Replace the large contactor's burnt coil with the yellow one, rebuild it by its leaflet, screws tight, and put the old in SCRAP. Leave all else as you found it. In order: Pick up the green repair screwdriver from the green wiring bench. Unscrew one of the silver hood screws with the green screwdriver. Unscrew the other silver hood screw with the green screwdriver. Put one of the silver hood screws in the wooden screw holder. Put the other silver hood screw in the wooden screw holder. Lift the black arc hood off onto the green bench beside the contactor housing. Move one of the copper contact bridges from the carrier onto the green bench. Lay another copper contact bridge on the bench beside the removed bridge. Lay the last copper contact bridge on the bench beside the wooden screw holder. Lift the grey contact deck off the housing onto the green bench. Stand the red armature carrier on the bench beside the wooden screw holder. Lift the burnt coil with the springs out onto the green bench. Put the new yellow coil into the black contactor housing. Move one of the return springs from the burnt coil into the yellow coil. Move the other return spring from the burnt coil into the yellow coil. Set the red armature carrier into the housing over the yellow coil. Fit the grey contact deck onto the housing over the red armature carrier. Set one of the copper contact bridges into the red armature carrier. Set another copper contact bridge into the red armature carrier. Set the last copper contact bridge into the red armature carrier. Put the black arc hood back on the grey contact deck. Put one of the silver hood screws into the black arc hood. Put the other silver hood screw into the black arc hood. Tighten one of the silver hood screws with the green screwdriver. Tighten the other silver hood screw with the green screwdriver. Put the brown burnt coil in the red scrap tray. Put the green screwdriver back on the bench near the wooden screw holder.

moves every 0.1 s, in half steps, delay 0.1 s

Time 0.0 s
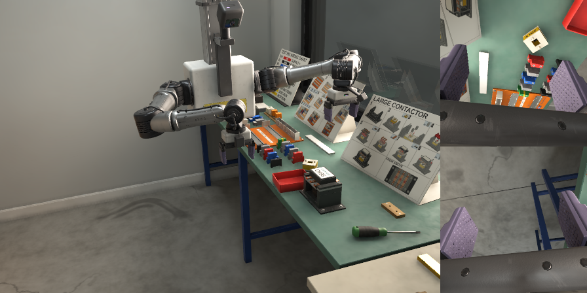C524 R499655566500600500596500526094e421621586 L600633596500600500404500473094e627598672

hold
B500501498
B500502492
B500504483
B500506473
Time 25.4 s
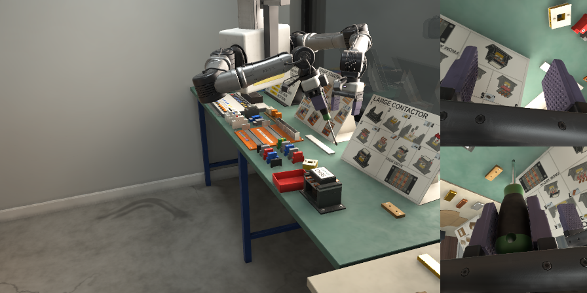C524 R572613565528595487544499590032e480588580 L600627588493599493432500573074e633572668

R451534459521546538500 L496520503508488493500
R459532465520538531500
R471530474516526522500
R483528485510516512500 L500500500
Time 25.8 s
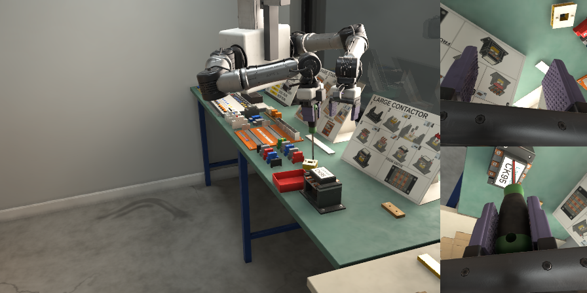C524 R562621558502600498568500573032e483587579 L600630589496600496428500569074e630572666

R490520493505510507500
hold
R500502500500500500500
hold
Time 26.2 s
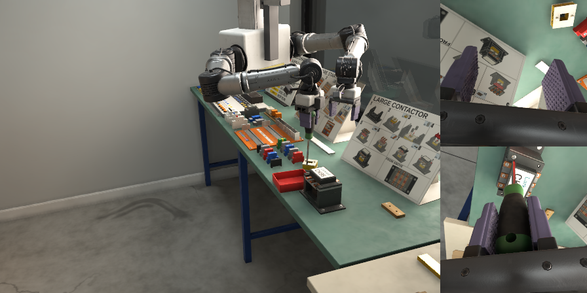C524 R561623557500600500570500571032e484588579 L600630589496600496428500570074e630572666

hold
R501500498500512500500
R501500498500524500500
R500502500500538500500
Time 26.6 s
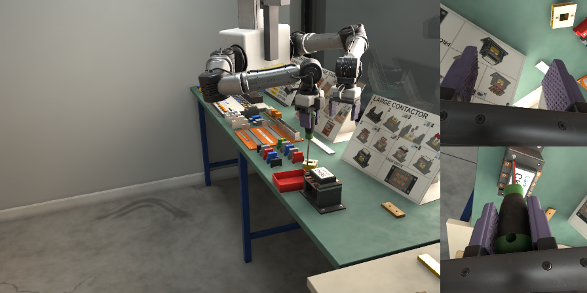C524 R561623557500600500578500562032e484589579 L600630589496600496428500570074e630572666

R500504500500550500500
R500506500500564500500
R501506498500576500500e498496499
R501508498500588500500
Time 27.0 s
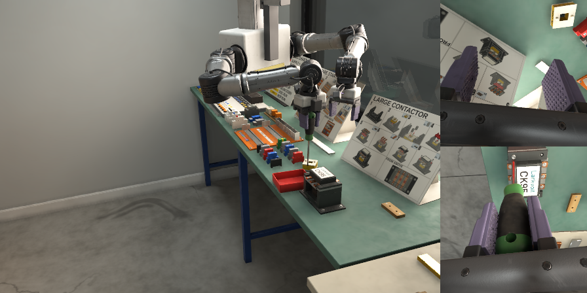C524 R562624557500600500599500516032e484589579 L600630589496600496428500570074e630572666

R501508498500594500500
R502510501500596500500
R502508501500596500500
R501508498498588499500e498498499
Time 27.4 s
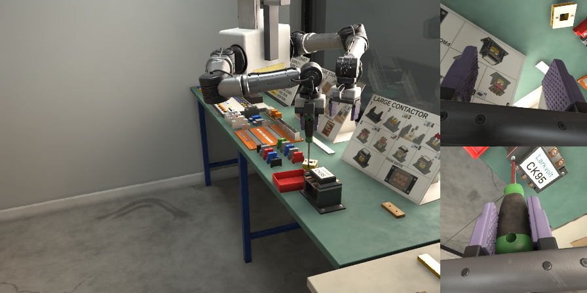C524 R562626557500600500585500448032e484590579 L600630589496600496428500570074e630572666

R501506498498578499500
R500504500500566500500 L500500500
R500504500500552500500
R500504500500536500500
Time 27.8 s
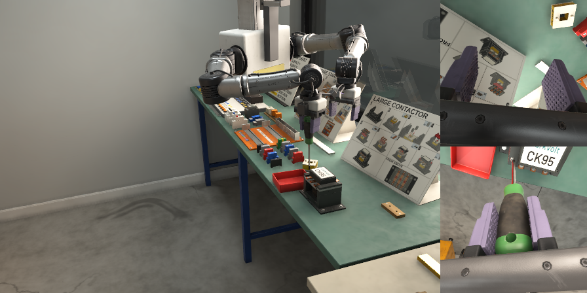C524 R562628557500600500554500416032e484590579 L600630589496600496428500570074e630572666

R500502500500524500500
R500500500500512500500
R500500500500504500500
hold
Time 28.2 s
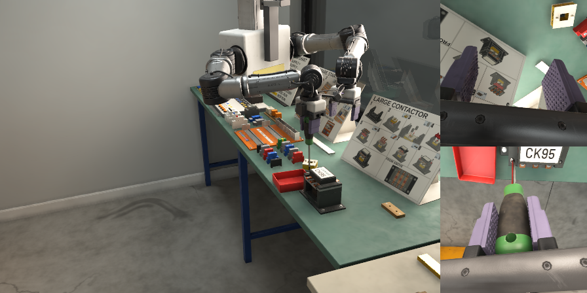C524 R562628557500600500547500412032e484591579 L600630589496600496428500570074e630573666

hold
R496500498
R494504499
R493504501
R495504502
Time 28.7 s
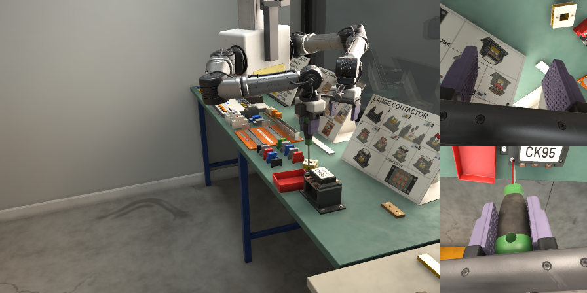C524 R561628557500600500547500412032e483591579 L600630589496600496428500570074e630573666

hold
hold
hold
R500502500
R500506500
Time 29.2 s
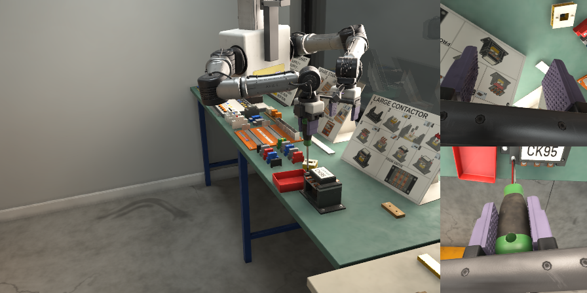C524 R561629557500600500547500412032e482591579 L600630589496600496428500570074e630573666

R500512500
R501514498500492500500
R501510498500450500500
R501508498500406500500
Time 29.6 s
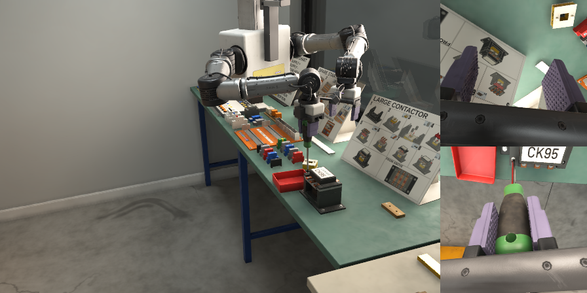C524 R561630556500600500560500420032e483592579 L600630589496600496428500570074e630572666

R501508498500384500500e497496501
R503508499500378500500e500492500
R503508499500378500500
R503508499500378500500
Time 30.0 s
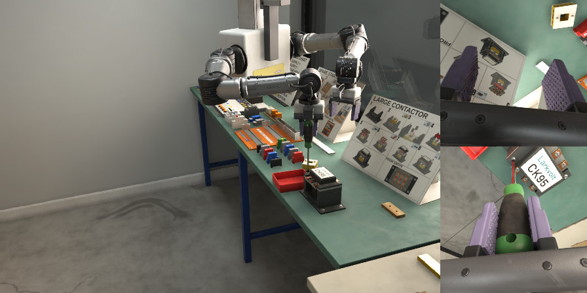C524 R561630556500600501600500494032e483591579 L600630588496600496428500570074e630573666

R503508499498378499500
R504506500498378499500
R504506502498378499500e500496500
R504506502498378499500
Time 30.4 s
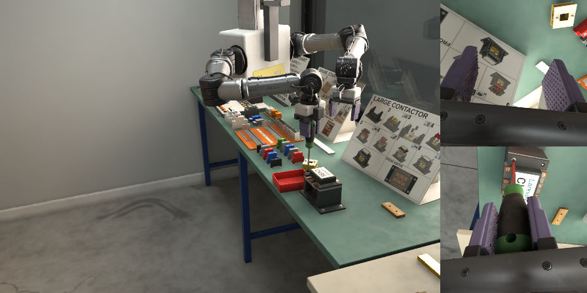C524 R562631556500600501558499581032e484591579 L600630589496600496428500570074e630572666

R504506502498378499500
R503506504498378499500
R501506503498378499500e500496500
R501506503498378499500
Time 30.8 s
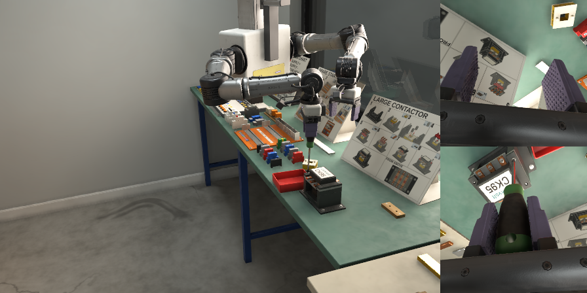C524 R562631557500600501472499596032e484591579 L600630589496600496428500570074e630572666

R499506502498378499500
R499506502498378499500
R499506502499380497500
R497506501499380497500e491494500
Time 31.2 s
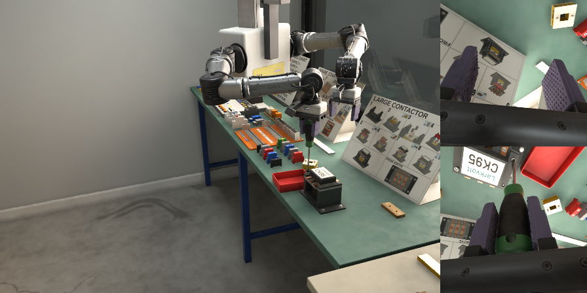C524 R562631557499600501412499548032e484591579 L600630589496600496428500570074e630572666

R497506501499378497500
R497506501499378497500
R499506502496378498500
R497506501498388499500
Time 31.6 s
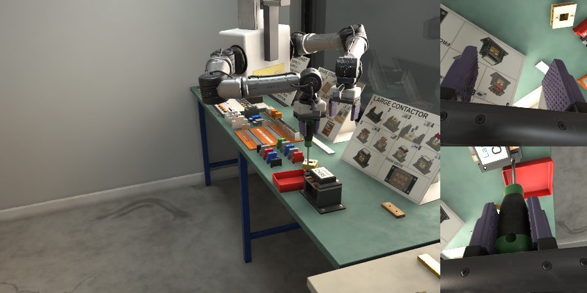C524 R561631558499600500412499452032e483591579 L600630589496600496428500570074e630572666

R498506499499428497500
R500506500
hold
hold
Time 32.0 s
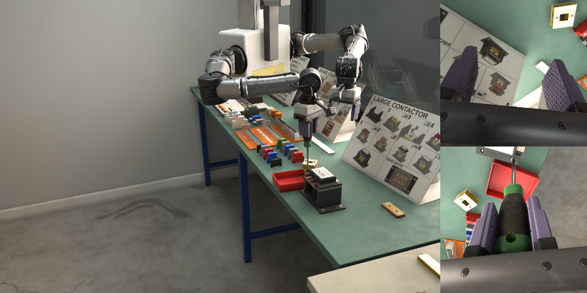C524 R561631558500600500424500435032e483591579 L600630589496600496428500570074e630572666

R502496501
R502490501498508499500e498486499
R502488501498548499500
R503494499500594500500
R503498499501616498500
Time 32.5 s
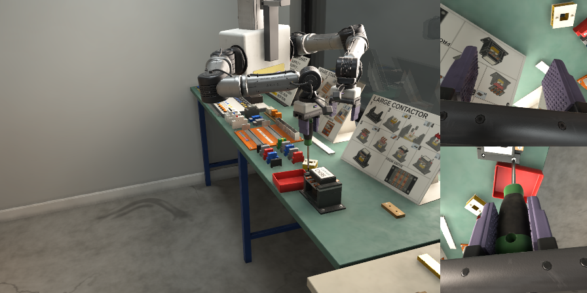C524 R561629558500600500406500465032e483590579 L600630589496600496428500570074e630572666

R504500500500620500500
R503500499500620500500e503494499
R504500497500622500500
R502498496500622500500
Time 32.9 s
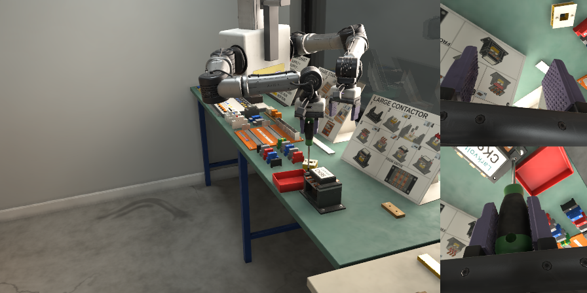C524 R562629557500600500421500561032e483589579 L600630589496600496428500570074e630572666

R502500496502620501500
R502500496500620500500
R500500496500620500500e500498500
R499500497500622500500
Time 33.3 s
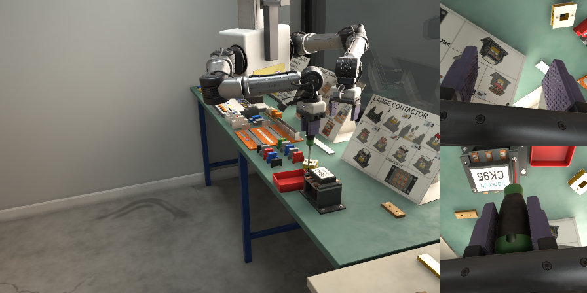C524 R562629557500600500486500599032e484590579 L600630589496600496428500570074e630572666

R497498496500622500500
R499500497500620500500e496496500
R498500499500620500500
R496498498500620500500
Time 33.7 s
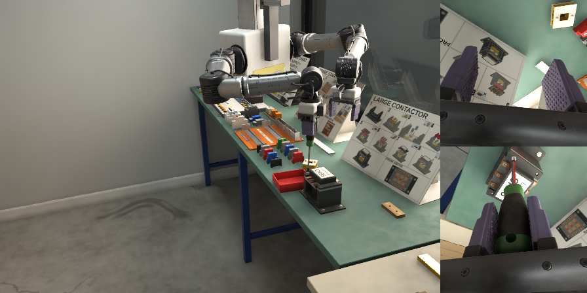C524 R562629556500600500577500564032e484590579 L600630589496600496428500570074e630573666

R496498498500620500500
R496500498500620500500
R497502501500622500500e493498501
R496500503500622500500
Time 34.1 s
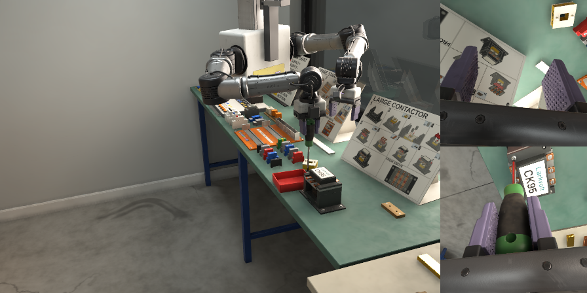C524 R561629556500600500600500491032e483591579 L600630589496600496428500570074e630572666

R496498503500620500500
R497500501500620500500
R499502502500612500500e500498500
R499508502500572500500
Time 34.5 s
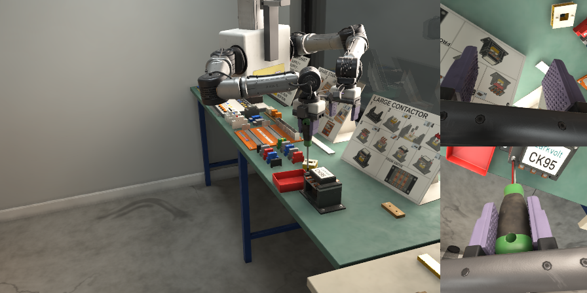C524 R561629557500600500557500418032e483591579 L600630589496600496428500570074e630572666

R500514500500518500500
R500514500500454500500
R501506498500406500500
R503506499500382500500
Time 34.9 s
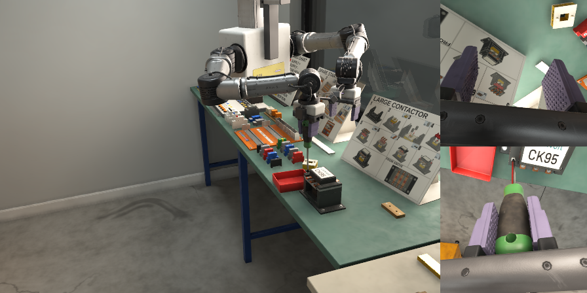C524 R561631556500600500574500433032e483592579 L600630589496600496428500570074e630572666

R503506499500378500500e503496499
R503506499500378500500
R503506499500378500500
R504506502498376499500
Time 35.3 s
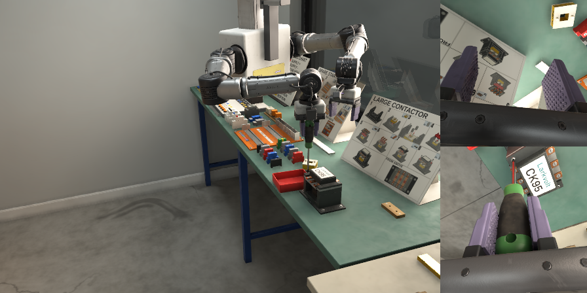C524 R561630556500600501599500516032e483591579 L600630589496600496428500570074e630572666

R504506502498376499500e500498500
R502506501498376499500
R502506501498378499500
R504506502498378499500
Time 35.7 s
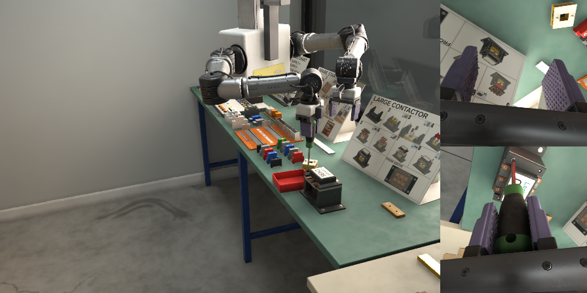C524 R562630556500600501549499587032e484591579 L600630589496600496428500570074e630572666

R503506504497378501500e500494500
R501506503498378499500
R501506503498376499500
R499506502498376499500
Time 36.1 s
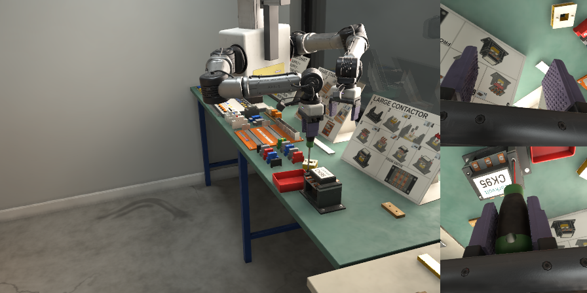C524 R562630557500600501462499593032e484590579 L600630589496600496428500570074e630572666

R498506504498378499500
R498506504499378497500e496498500
R497506501499378497500
R497506501498376499500
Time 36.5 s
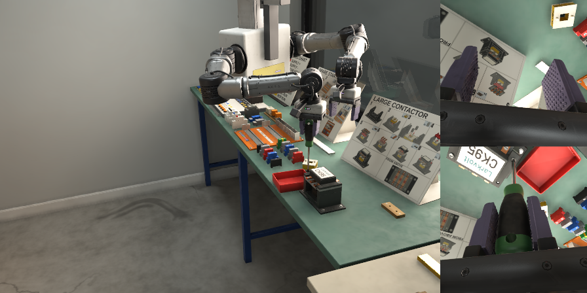C524 R562630557500600501404499528032e483590579 L600630589496600496428500570074e630572666

R497506501498376499500
R497506501499376497500e493498501 Le498500499
R498506499499386497500
R500506500498428499500
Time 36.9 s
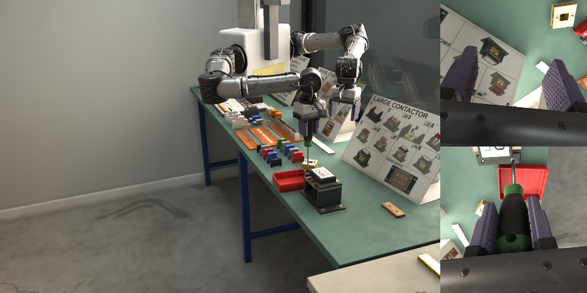C524 R561630557500600501417500444032e483590579 L600630588496600496428500570074e630572666

R500506500498472499500
R500506500
hold
R502504501
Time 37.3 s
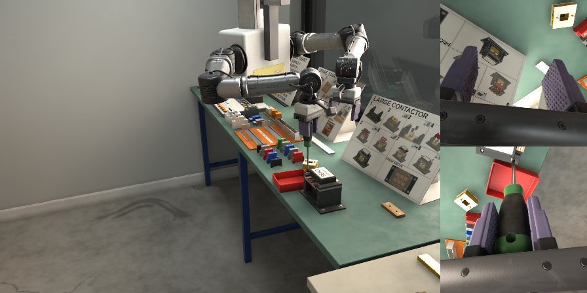C524 R561630557500600501424500435032e483590579 L600630589496600496428500570074e630572666

R502496501
R500490500498506499500
R502488501499548497500
R503494499501594498500e498492499
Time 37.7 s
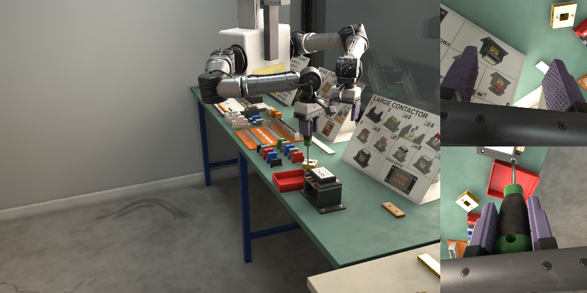C524 R561629558500600500415500447032e482590579 L600630589496600496428500570074e630572666

R503500499502616501500
R504498500500620500500
R504498500500620500500
R503500499500620500500
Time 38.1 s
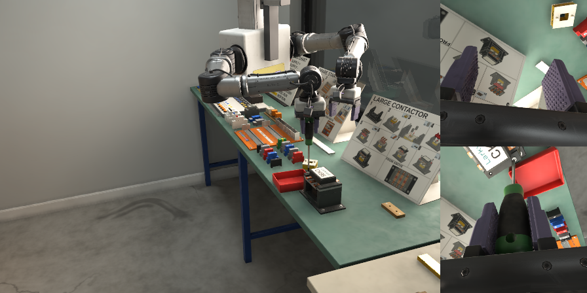C524 R562629557501600500409500541032e483590579 L600630589496600496428500570074e630572666

R502500496500622500500e503496499
R502500496500622500500
R502500496502620501500
R501500498502620501500
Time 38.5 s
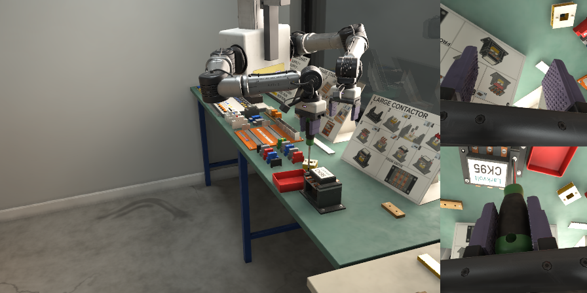C524 R562629557500600500475500597032e484590579 L600630589496600496428500570074e630572666

R499500497500622500500e503498499
R497500496500620500500
R497498496500620500500
R497500496500620500500e498496499
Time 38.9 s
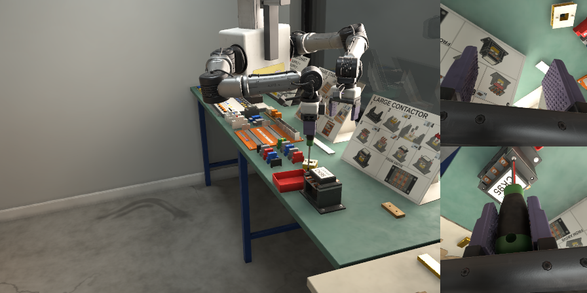C524 R562629556500600500551500586032e484590579 L600630589496600496428500570074e630572666

R496500498500622500500
R496498498500622500500
R498498499500620500500
R497500501500620500500
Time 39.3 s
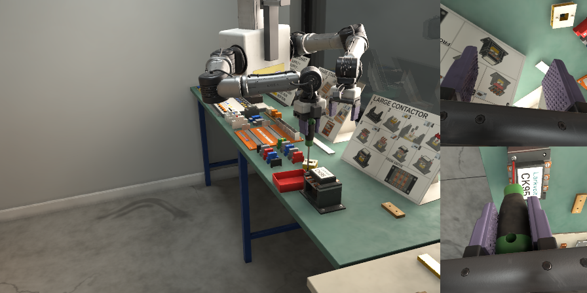C524 R561629556500600500599500513032e483590579 L600630589496600496428500570074e630572666

R496502503500620500500e496496500
R496500503500620500500
R497498501500622500500
R499502502500612500500
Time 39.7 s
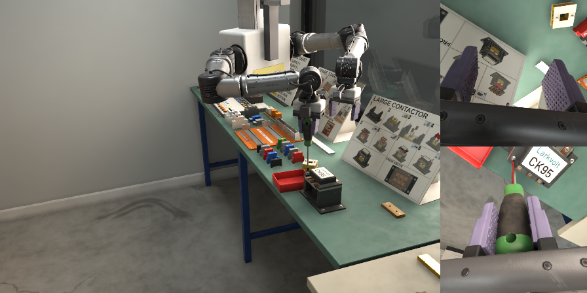C524 R561629556500600500572500431032e483590579 L600630589496600496428500570074e630572666

R499508502500570500500
R499514502500518500500
R501512498500456500500e497500501
R501508498500406500500e500498500
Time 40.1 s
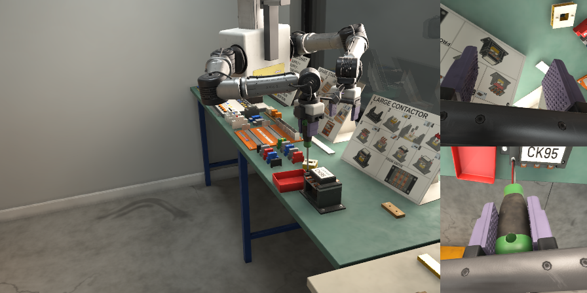C524 R561630556500600500559500419032e482591579 L600630589496600496428500570074e630572666

R501508498500382500500e500498500
R503506499500378500500e500498500
R503506499500378500500
R503506499500378500500
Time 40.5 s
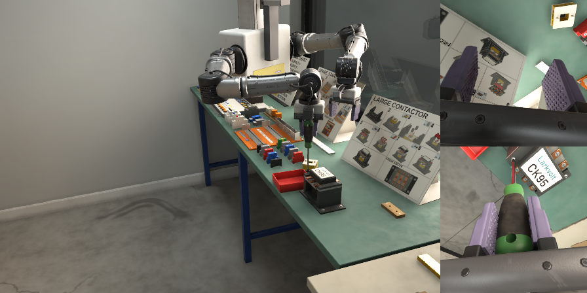C524 R561630556500600500600500494032e483590579 L600630589496600496428500570074e630572666

R502506501498378499500
R504506502498378499500e500498500
R504506502498378499500
R504506502499376502500
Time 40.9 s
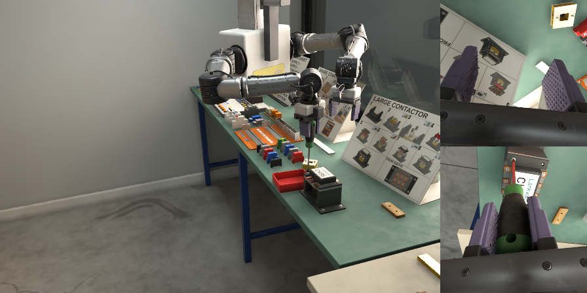C524 R562630556500600501558499581032e483590579 L600630589496600496428500570074e630572666

R504506502498376499500
R501506503498378499500e500500500
R501506503498378499500
R501506503498378499500
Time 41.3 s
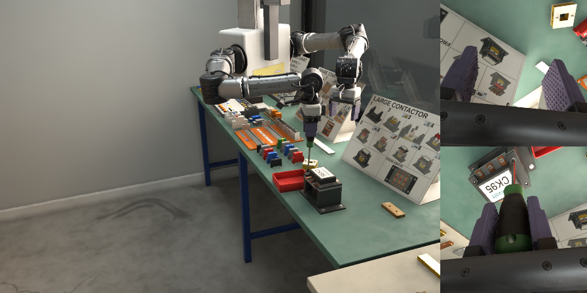C524 R562630557500600501483499599032e484590579 L600630589496600496428500570074e630571666

R499506502498378499500e496498500
R498506504498378499500
R496506503499378497500
R497506501499378497500
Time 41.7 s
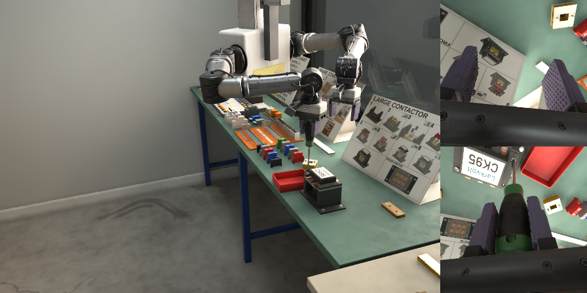C524 R562630557500600501408500539032e484590579 L600630589496600496428500570074e630572666

R497506501498378499500e496498500
R497506501498378499500
R497506501498378499500
R497506501499384497500
